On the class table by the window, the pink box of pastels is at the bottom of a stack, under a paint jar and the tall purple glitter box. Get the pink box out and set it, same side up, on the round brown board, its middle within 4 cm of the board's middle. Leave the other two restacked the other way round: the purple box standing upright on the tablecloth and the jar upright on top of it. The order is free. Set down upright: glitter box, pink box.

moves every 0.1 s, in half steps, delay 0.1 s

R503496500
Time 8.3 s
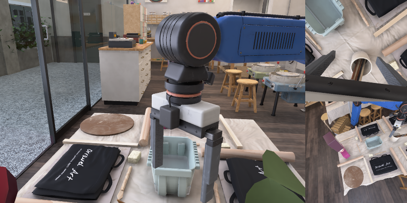C518 R512576352500600500564500423128

R503484502
R504468505499502502500
R505444519498504506500
R508420539497506508500
R511408561497506508500
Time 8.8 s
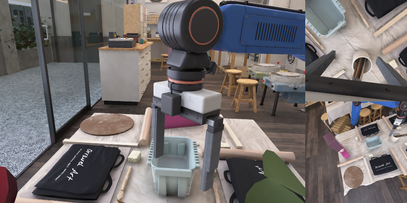C518 R512566356497600498562500421128

R514414577497506508500
R515418585497508508500
R519424590497508508500
R517428592497508508500
R519430596495508509500
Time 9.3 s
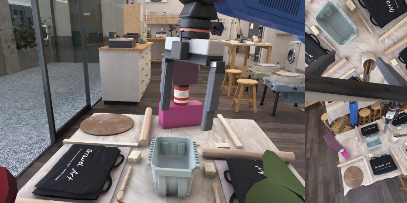C518 R516545380489599494556501417128

R518436597497508508500
R519436600498506509500
R517438599498506509500
R519438600498508509500
R520442601497508508500
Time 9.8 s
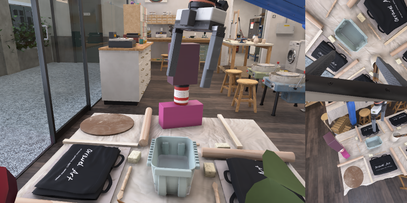C518 R520531403482598492551502414128

R519444603497508508500
R519446603497508508500
R521448604498508509500
R521450607498508509500
R521452607498508509500
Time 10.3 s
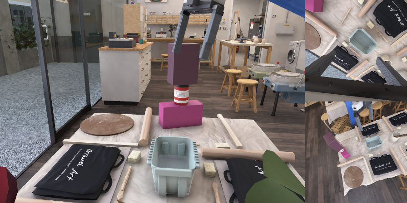C518 R525518430475596489545502411128

R520454609497508508500
R521456607497506508500
R520460609498508509500
R521462610498508509500
R522464613498508509500
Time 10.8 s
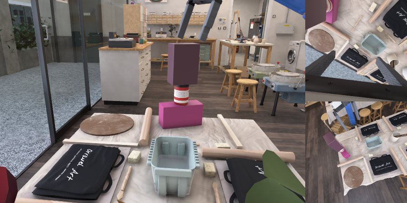C518 R530508458467594488539502408128

R522468613497508508500
R522470613497508508500
R520474614498508506500
R520478614499508507500
R522484613498508509500
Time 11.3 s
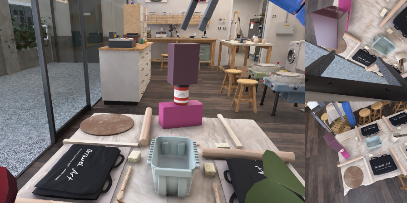C518 R535501491459590487532501405128

R523492611497508508500
R521504610497508508500
R518520595497506508500
R516534568498506506500
R511536539
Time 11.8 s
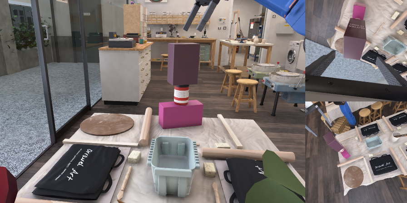C518 R539505513453587486527500404128

R505528516500504503500
R504516505
hold
hold
hold
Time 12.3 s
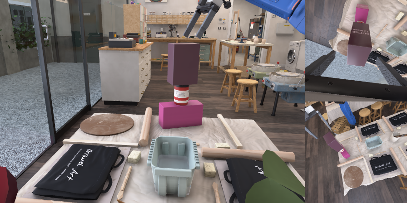C518 R540510515452587487526500403128

hold
R503496500
R504494498
R505490496
hold
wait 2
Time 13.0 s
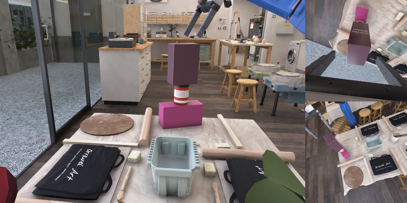C518 R540509515452587487526500403128

R495510496
R486528492
R474552485
R468566483
R465570483
R467564487
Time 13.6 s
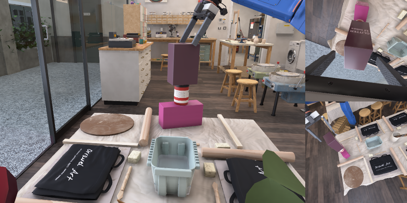C518 R533521512452587487526500403128

R475550490
R481538493500500500460
R486522495500500500460
R492514497500500500460
hold
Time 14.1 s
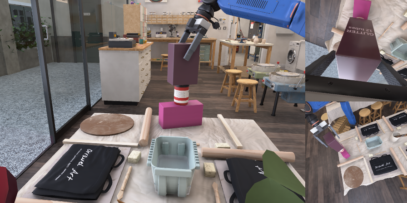C518 R527533510452587487526500403128

hold
R503494500500500500462
R503496500
hold
hold
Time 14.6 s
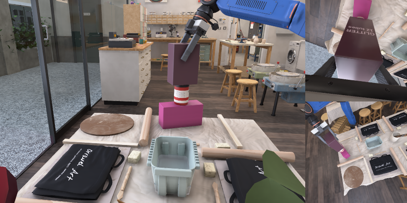C518 R527534510452587487526500403088

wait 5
R504496501
hold
hold
hold
R501480498499500502504
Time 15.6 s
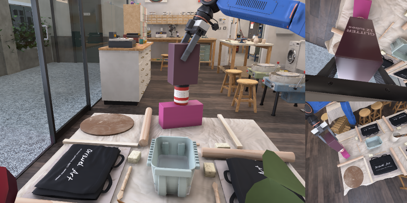C518 R527534510452587487526500403079

R499462492
R501444476
R503438454502502501500
R501456427502506501500
R501484407502510501500
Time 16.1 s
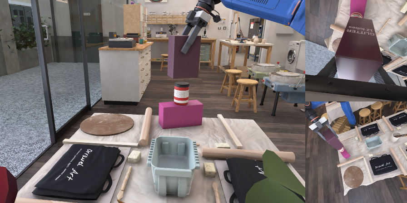C518 R526523501452587488524500403078

R502520403499510502500
R503544411499510502500
R501572430500512500500
R503588447500512500500
R504600462498512499500
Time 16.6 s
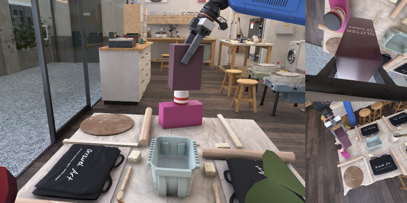C518 R525538480450586494513501401078

R505602474498512499500
R505604481500512500500
R505604486500510500500
R505604491500510500500
R505598494500510500500
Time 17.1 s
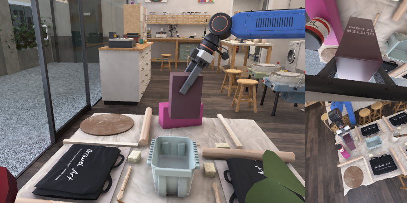C518 R525566476449586498503500400078

R505582496
R506566499
R504544501
R503524500
R503506500
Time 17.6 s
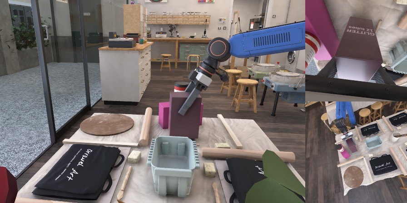C518 R525583475449586500500500400078

hold
hold
hold
R503496500
R503500500
R503502500
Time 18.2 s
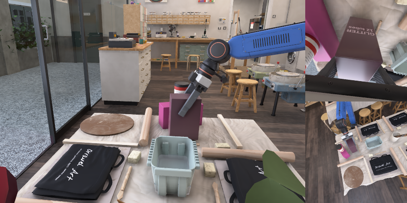C518 R525584475449586500500500400078

R503502500
R503502500
R503500500
R503500500
R503500500
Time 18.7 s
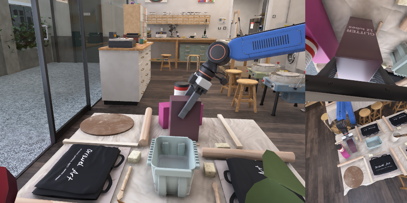C518 R525586475449586500500500400078

R503494500
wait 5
R503496500500500500540
R503496500500500500540
R503496500500500500540
R503496500500500500540
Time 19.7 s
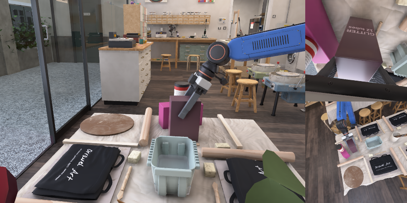C518 R525586475450586500500500400111

R502496501500500500517
hold
hold
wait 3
R512480497
R522460494
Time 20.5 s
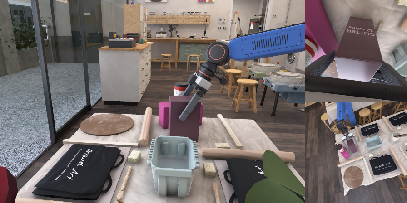C518 R525586475450586500501500400128

R539432495
R550414498
R558398504
R559400512
R554414529
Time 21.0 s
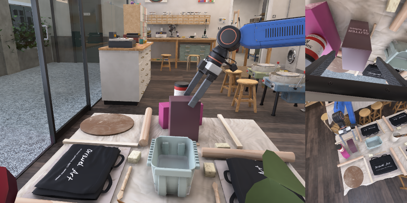C518 R536566475449586500501500400128

R546434548
R531456574
R517472599
R498482610501502498500
R487488609
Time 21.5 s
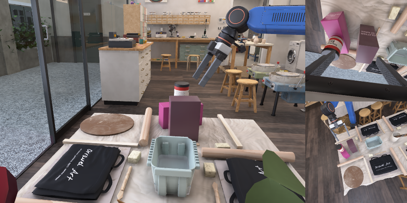C518 R545554493450586499501500400128

R479496590
R477506568
R481510541
R487512520
R495506504
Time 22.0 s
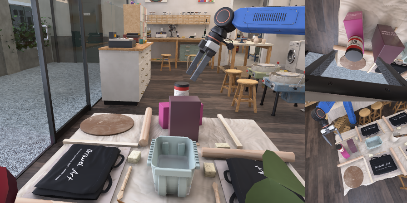C518 R539555511450587500500500400128

R500502500500500500500
hold
hold
R496508499
R486524499
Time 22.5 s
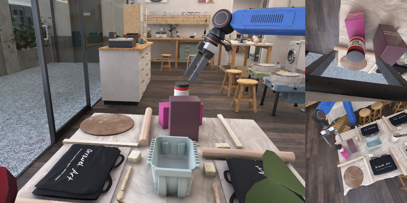C518 R539556511450587500500500400128

R474546500
R467558500
R466562499
R468554498
R476544499
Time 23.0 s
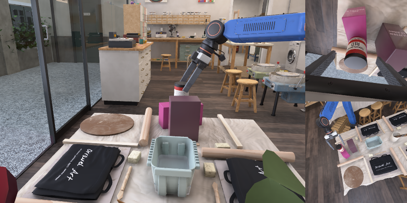C518 R531570511450587500500500400128

R482532501499500502460
R488520499499500502460
R493512499500500500460
hold
hold
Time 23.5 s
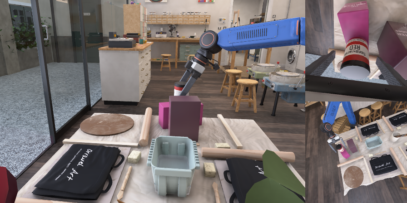C518 R526578511450587500500500400114

R503496500502500501460
R503496500502500501475
hold
hold
hold
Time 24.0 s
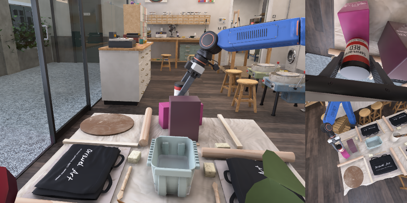C518 R526578511450587500500500400065

hold
R503482500499500502493
R502466497
R502438484500498500500
R502418468500498500504
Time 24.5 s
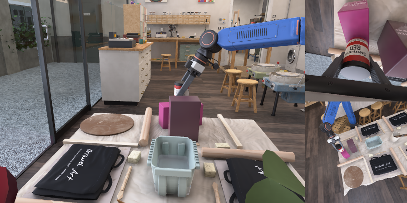C518 R526574511450586500500499400065

R502414448500500500500
R503424431
R500440414
R500452409
R500464409
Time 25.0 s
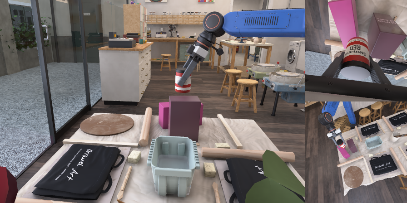C518 R526556492450587500500500400065

R499476413
R501492427
R502506446
R502512471
R504512488
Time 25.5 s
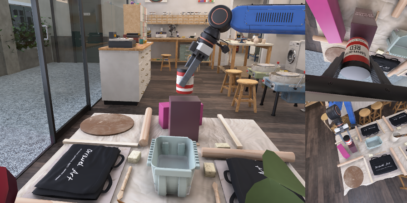C518 R525556476450587500500500400065

R504504498
hold
hold
hold
R504496498
R504500498
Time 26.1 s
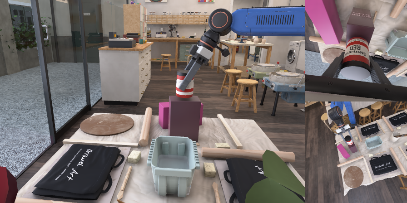C518 R525558475450587499501499400065

R506502499
R504502501
R504502501
R503502500
R503502500
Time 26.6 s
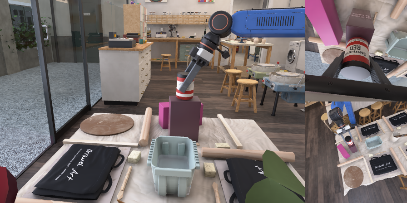C518 R525560475450587499501499400065

R503500500
R503494500
R503492500
hold
hold
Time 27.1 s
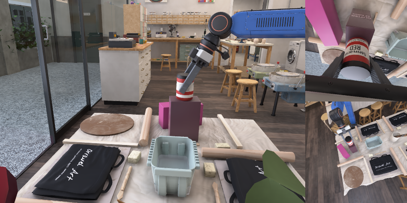C518 R525560475450587499501499400065

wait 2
R503496500500500500540
R503496500500500500540
R503496500500500500540
R503496500500500500540
R503496500500500500540
R503496500500500500527
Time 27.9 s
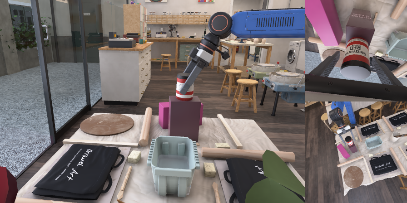C518 R525560475450587500501500400105

hold
hold
hold
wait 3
R514488495
R529480492499500502500
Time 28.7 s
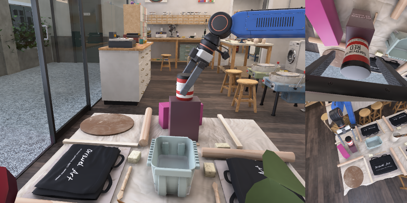C518 R525560475450587499501500400128

R552472498
R569476513
R576490536500498503500
R573510556499496504500
R566522571499492507500
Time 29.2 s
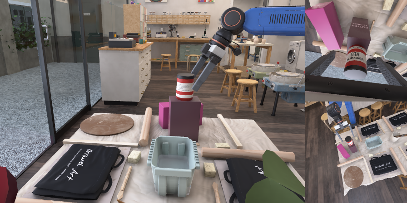C518 R540557479448586498502499400128

R557528580500488510500
R549530584500486513500
R541530587499486514500
R534530590499488514500
R527534589499488514500
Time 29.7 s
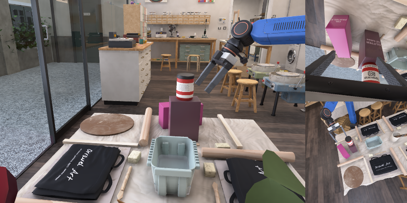C518 R552565500440579491513499401128

R513540578500488513500
R498546564499488512500
R484546541498490509500
R475542519499494507500
R478528503501496506500
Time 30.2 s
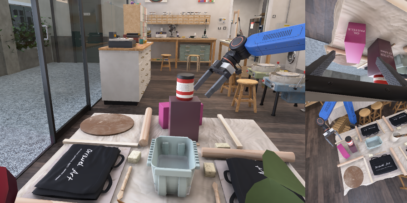C518 R552577516433572483524499403128

R484514498501498506500
R494504498
hold
hold
hold
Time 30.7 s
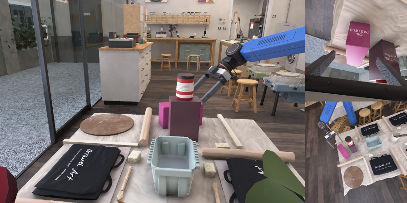C518 R549580516431570482525500403128

R490508497
R475522493
R457542487
R447552484500500500500
R442558483
R448552485500500500500
